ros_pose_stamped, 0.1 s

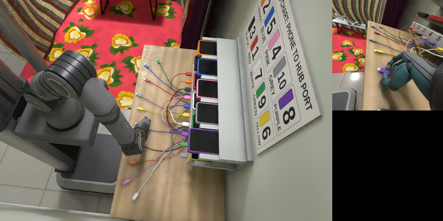R 343 23 -1, -34 26 -91, 57 82 2, 3, tips 15 27 90, 17 48 92, 6 37 53. Base. Camera 459 -325 832, -1 46 -89, 99 10 4
pose: {position: {x: 0.3427, y: 0.0235, z: -0.0008}, orientation: {x: -0.290, y: -0.932, z: -0.076, w: 0.204}}
gripper: {position: 0.0030}
thumb: {thumb_x: 0.0146, thumb_y: 0.0269, thumb_z: 0.0904}
index: {index_x: 0.0170, index_y: 0.0478, index_z: 0.0917}
middle: {middle_x: 0.0057, middle_y: 0.0373, middle_z: 0.0535}
base: {forward: 0.0000, left: 0.0000, turn_left: 0.000}

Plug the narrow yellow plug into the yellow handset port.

pose: {position: {x: 0.3428, y: 0.0239, z: -0.0016}, orientation: {x: -0.289, y: -0.932, z: -0.077, w: 0.202}}
gripper: {position: 0.0000}
thumb: {thumb_x: 0.0151, thumb_y: 0.0344, thumb_z: 0.0869}
index: {index_x: 0.0173, index_y: 0.0401, index_z: 0.0874}
middle: {middle_x: 0.0058, middle_y: 0.0373, middle_z: 0.0535}
base: {forward: -0.0001, left: 0.0000, turn_left: 0.000}
